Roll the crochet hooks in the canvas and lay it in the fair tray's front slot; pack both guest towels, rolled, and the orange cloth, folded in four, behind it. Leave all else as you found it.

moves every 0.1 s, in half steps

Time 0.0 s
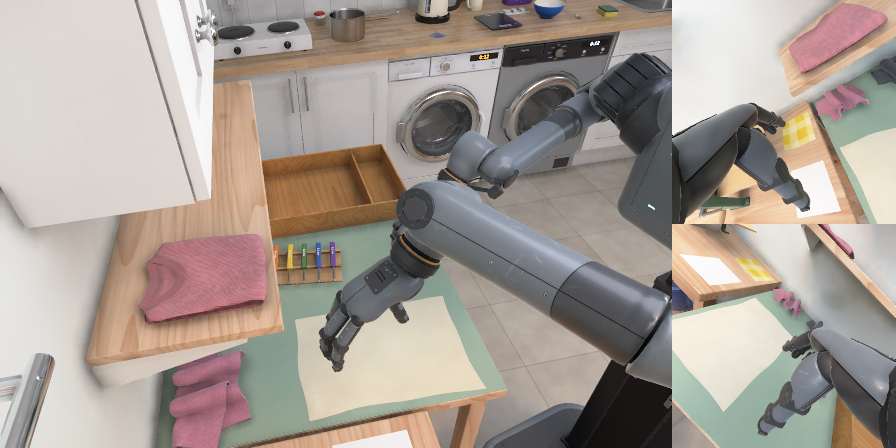C539 R541675445500600499409500459096t517487622i529606624m506607625r482607621e641619498 L504637358500600499591501541096t517513622i529394623m506393625r482393621e588586303

hold
L506500497
L513502491
L522502484
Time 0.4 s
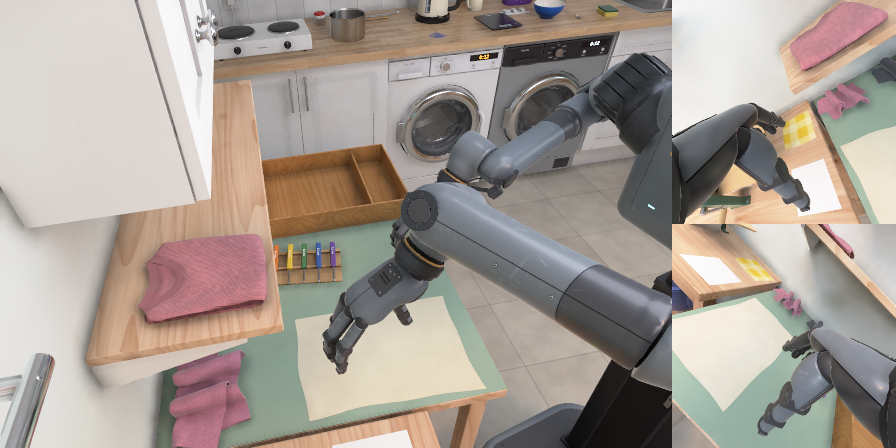C539 R541675445500600499409500459096t517487622i529606624m506607625r482607621e641619498 L506637357500600499591501541096t517513622i529394623m506393625r482393621e589586301

L530504479
L539506472
L549506465
L558506460
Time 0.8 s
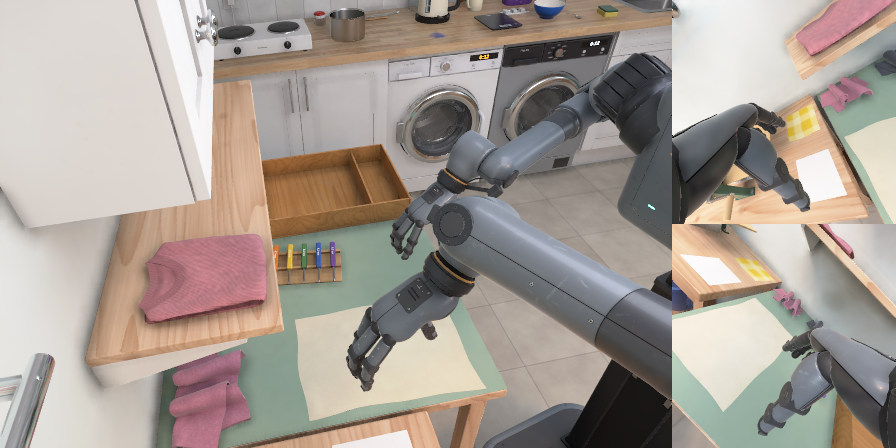C539 R541675445500600499409500459096t517487622i529606624m506607625r482607621e641619498 L515638350499600499591501541096t517513622i529394623m506393625r482393621e594586293

L565510453
L569510451
L571510450
L571510450
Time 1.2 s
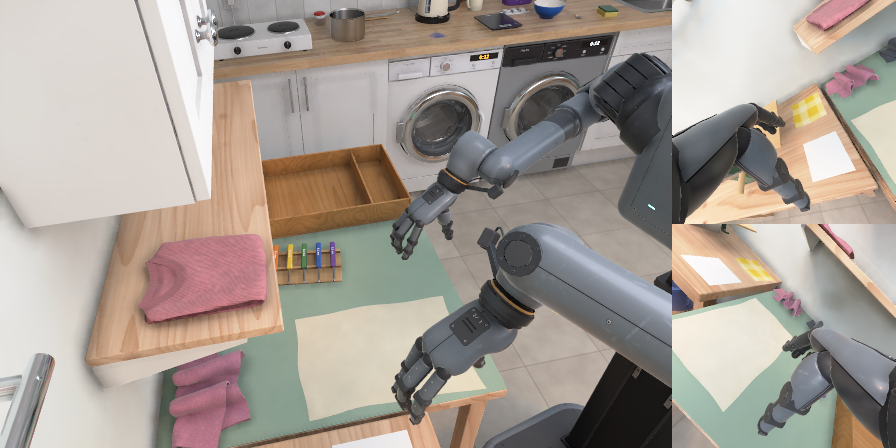C539 R541675445500600499409500459096t517487622i529606624m506607625r482607621e641618498 L530641339499600499591501541096t517513622i529394623m506393625r482393621e606586279

L571510450e565500449
L571508450e569498453
L571510450e572494454
L569510451
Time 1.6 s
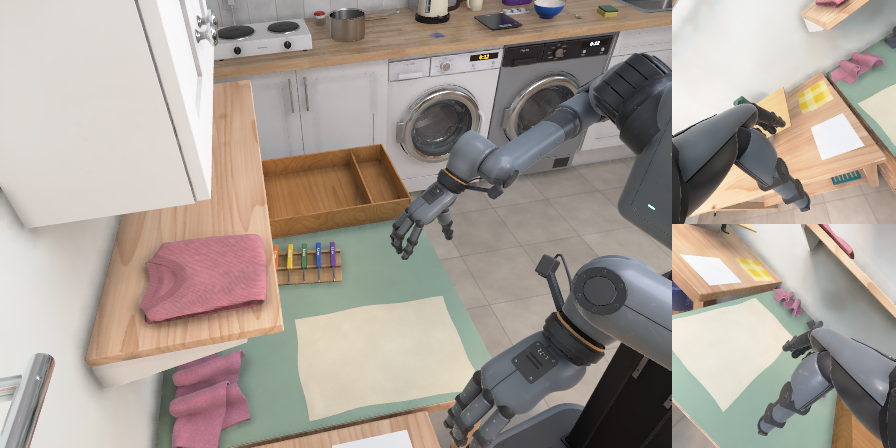C539 R541675445500600499409500459096t517487622i529606624m506607625r482607621e641618498 L546643328499600499591501541096t517513622i529394623m506393625r482393621e621585269

L571510450
L569512453
L570518455500502498500
L568526457500506500500
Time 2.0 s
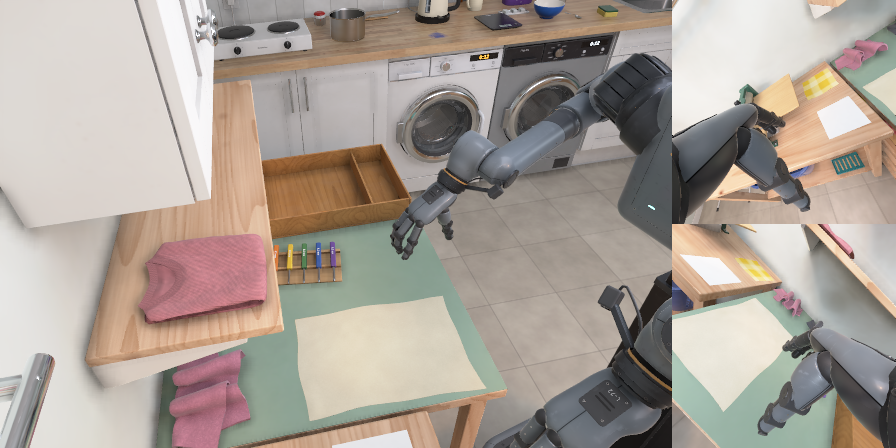C539 R541675445500600499409500459096t517487622i529606624m506607625r482607621e641619498 L561646318500600499592501539096t517513622i529394623m506393625r482393621e640581262

L568534461500510500500
L569538465500512498500
L567540465502512498500
L563538467502510500500
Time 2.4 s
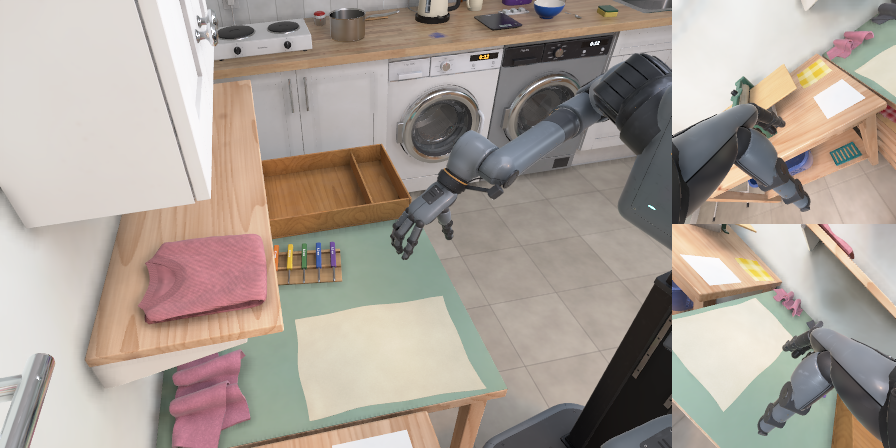C539 R541675445500600499409500459096t517487622i529606624m506607625r482607621e641619498 L576655310500600500595500531096t517513622i529394623m506393625r482393621e661576261

L557534472500510500500
L548530475500508500500
L538524480500506500500
L529518485500506498500
